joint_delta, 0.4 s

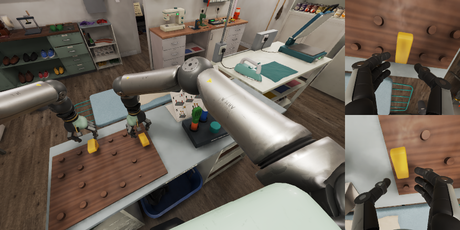R joints 95 -2 -120 59 -66 19 60, 615 -7 993, 0 -1 -100, -7 100 -1, 54, tips 0 -36 145, 23 35 147, 0 36 147, -23 35 147. L joints 95 23 -124 57 -65 20 52, 667 268 993, 0 0 -100, -24 97 0, 54, tips 0 36 144, 23 -35 147, 0 -35 147, -23 -35 147. Torso joints 872. Base. Camera 132 -25 1599, 64 -23 -73, -33 -94 0

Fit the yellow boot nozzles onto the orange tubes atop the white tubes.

R454487473467541488444501t500499500i500500500m500500500r500500500 L453490493477540486467501t500500500i500500500m500500500r500500500 B500500500
